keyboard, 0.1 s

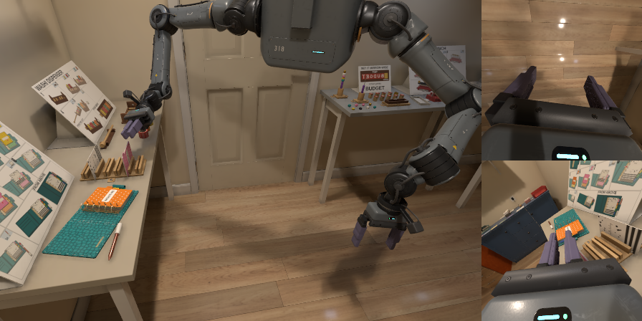R -393 438 825, -15 21 -97, -94 27 20, 16. L 387 615 504, -11 99 -11, -99 -11 0, 94. Base. Camera 1361, 0 55 83, 100 -1 0

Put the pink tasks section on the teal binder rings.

R> a4 w6 i2 q4 j3
